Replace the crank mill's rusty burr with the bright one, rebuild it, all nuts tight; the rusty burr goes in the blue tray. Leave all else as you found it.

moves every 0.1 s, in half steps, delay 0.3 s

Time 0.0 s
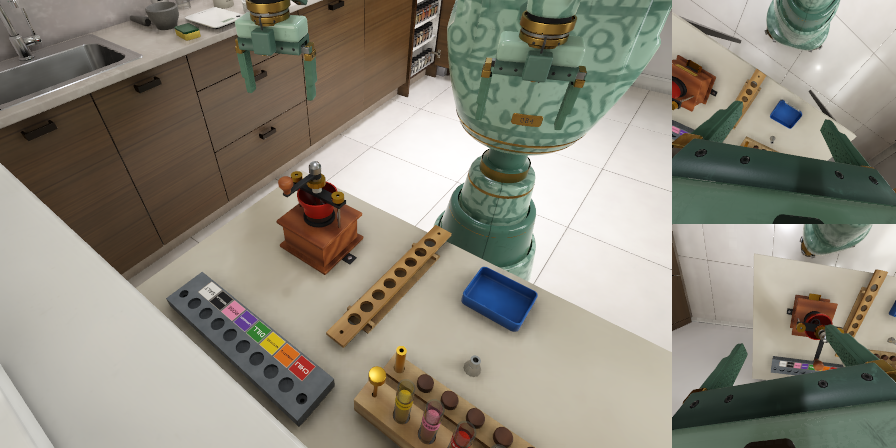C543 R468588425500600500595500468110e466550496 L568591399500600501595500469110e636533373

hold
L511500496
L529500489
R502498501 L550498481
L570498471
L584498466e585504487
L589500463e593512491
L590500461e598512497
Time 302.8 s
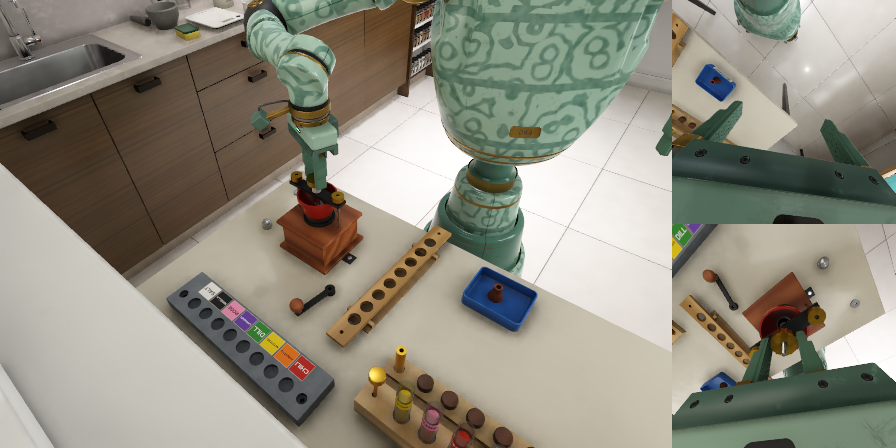C543 R482622402499600499465501594035e458572471 L627591373500600500599500488110e698539386

R504506498500612500500
R504506498500612497500e495476494
R504506498500612497500
R502506497498612499500e496480495
R502506497498612499500
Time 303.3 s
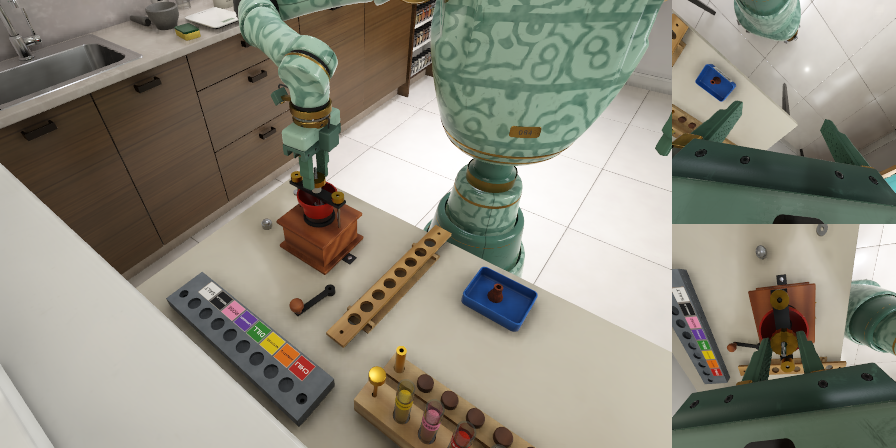C543 R482622403498600500571501571035e455561469 L627591373500600500599500488110e698539386

R504506498498614499500
R504506498498612499500
R504506498500612497500
R504506498500612497500
R504506498498612499500
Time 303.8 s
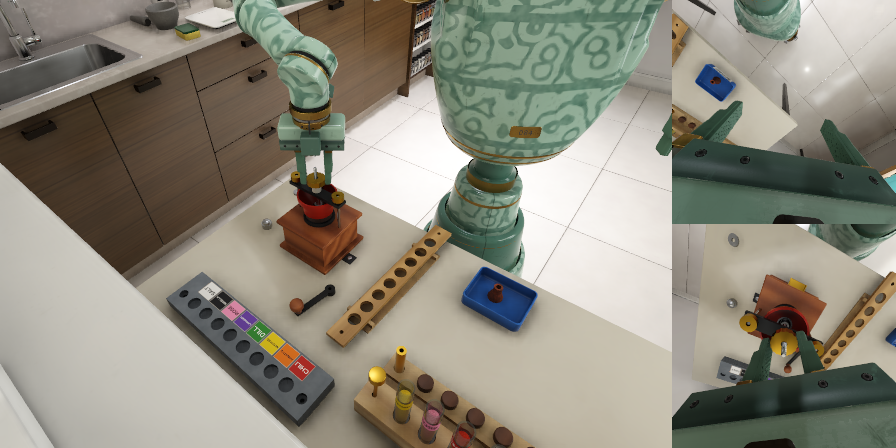C543 R482622403499600501597502474035e454553467 L627591373500600500599500488110e698539386

R504506498498612499500
R504506498500614497500
R504506498500588497500
R504506498498542499500
hold
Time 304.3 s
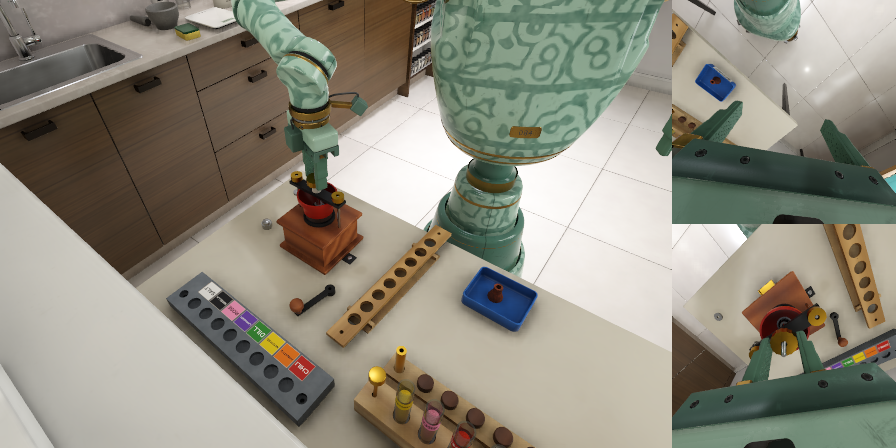C543 R482622402499600501536501407035e454551467 L627591373500600500599500488110e698539386

hold
R504506498501500498512
hold
hold
hold
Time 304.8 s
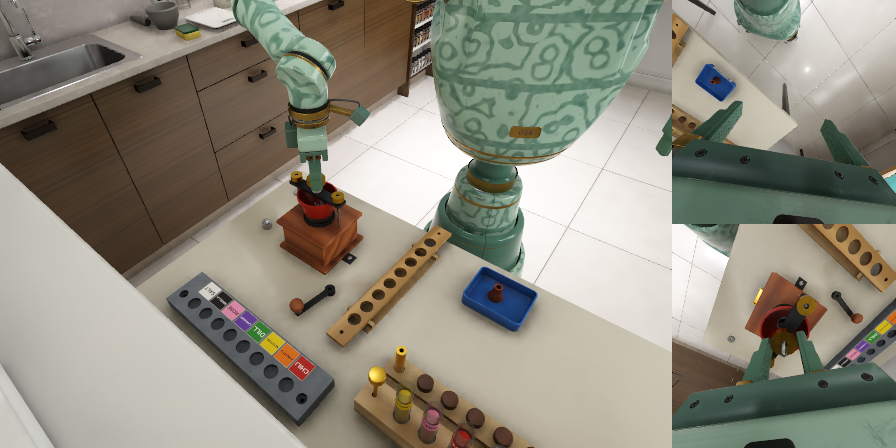C543 R482622402500600501508501400035e454551467 L627591373500600500599500488110e698539386

R502500501498494499500
R499498502498454499500
R500498500500412500500
R500498500499394502500
R500498500500390500500e499508504
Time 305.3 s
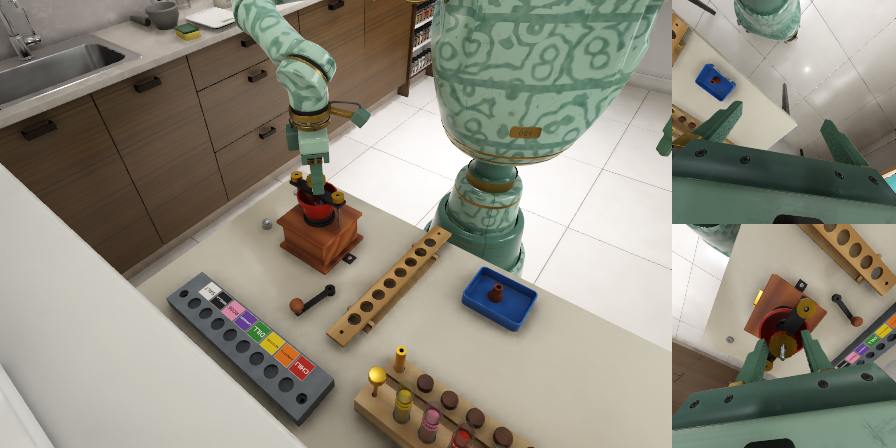C543 R483623402501600501522501402047e454552467 L627591373500600500599500488110e698539386

R500498500500388500500
R500500500500390500500e501516506
R500500500500390500500
R500500503500390500500e502514504
R499498502500390500500
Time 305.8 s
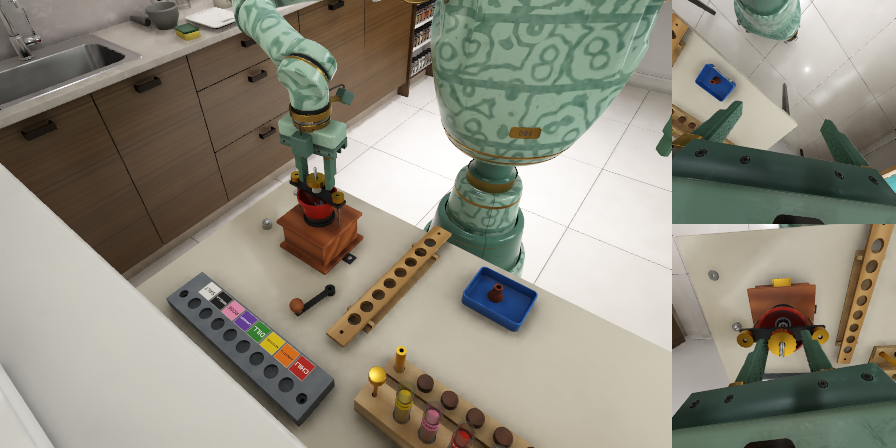C543 R482623402500600501591501459047e454554467 L627591373500600500599500488110e698539386

R499498502499390502500e504522508
R500498500499388502500
R500500500500390500500
R500498500500390500500e507530508
R499498502500390500500
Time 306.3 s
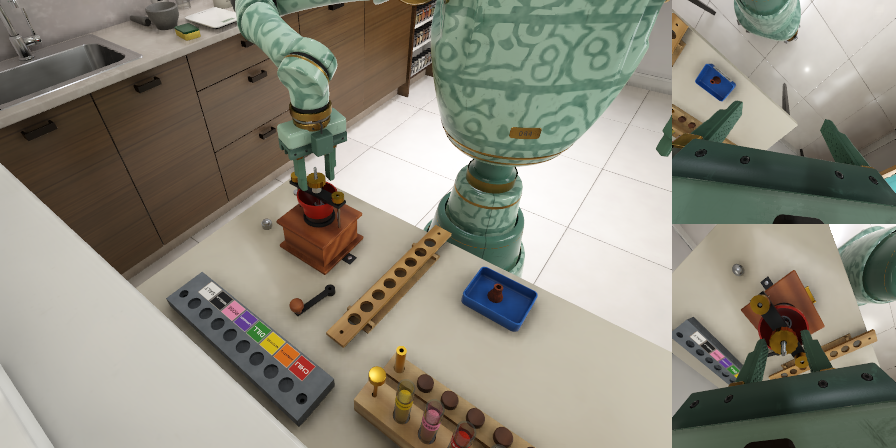C543 R482623402499600500575501566047e455560469 L627591373500600500599500488110e698539386

R499500502499390502500e510534507
R499500502499390502500
R500498500499390502500e512536501
R500498500500392500500
R499498502500390500500e513534500
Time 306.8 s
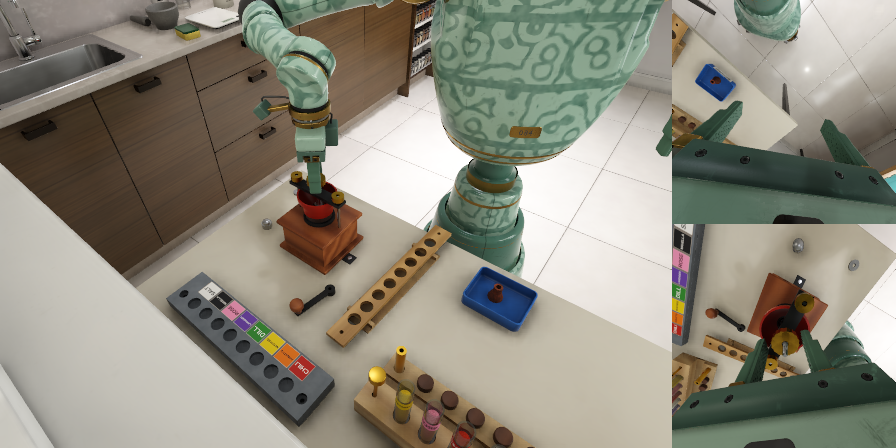C543 R482623402500600499490501600047e457567470 L627591373500600501599500488110e698539386

R499498502499390502500
R500500500499390502500e516536499
R499500502502392501500
R500500503502390501500e515536497
R499498502500398500460
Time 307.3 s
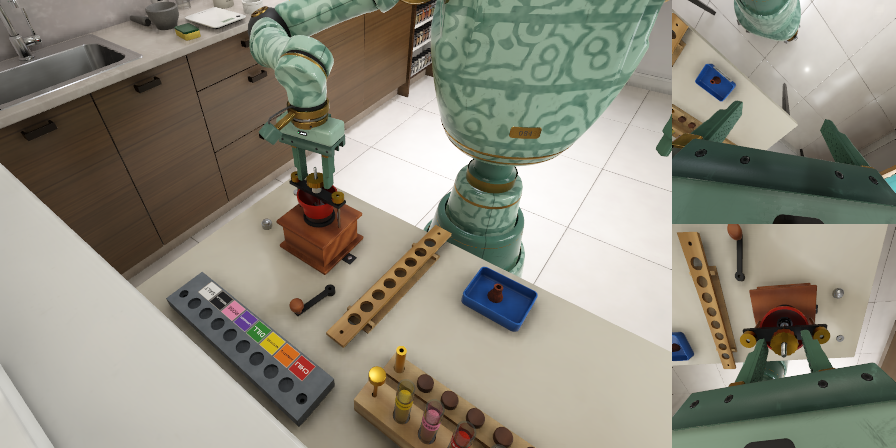C543 R482622402501600499406501533047e460578471 L627591373500600500599500488110e698539386

R500498500500436500460
R500498500500476500460
R497498500499496502490
R497500500499508502490
R497500500500548500490e496490502
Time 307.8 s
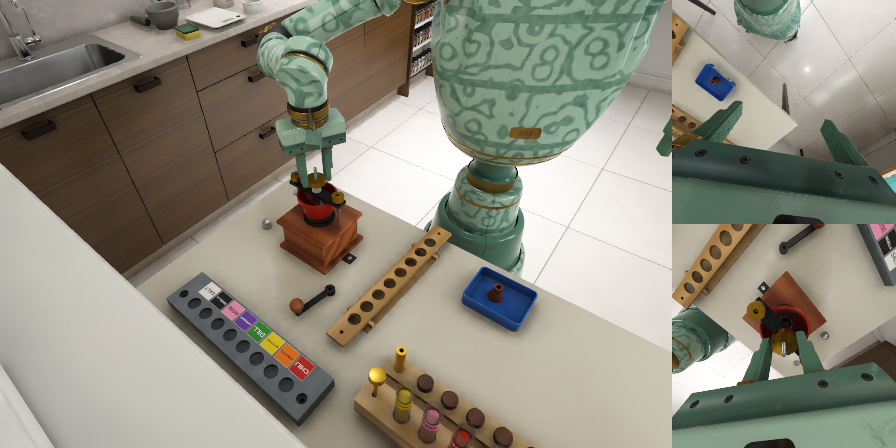C543 R483622402501600500407501464035e463583470 L627591373500600500599500488110e698539386

R497500500500590500500
R498502499500610500500e483466502
R498502499500614500500
R500504500500612500500e486466502
R500504500501612498500
